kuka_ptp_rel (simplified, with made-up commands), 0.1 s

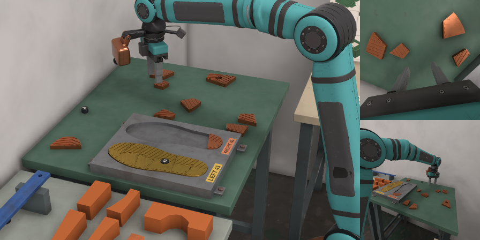R joints 11 11 90 0 79 -63, 759 -139 75, 0 0 -100, -78 62 0, 54. Camera -86 1304 930, 40 -76 -52, -89 -46 -1

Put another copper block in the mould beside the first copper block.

PTP_REL {A1 0.82, A2 0.58, A3 -0.59, A4 0.04, A5 0.03, A6 -8.85}
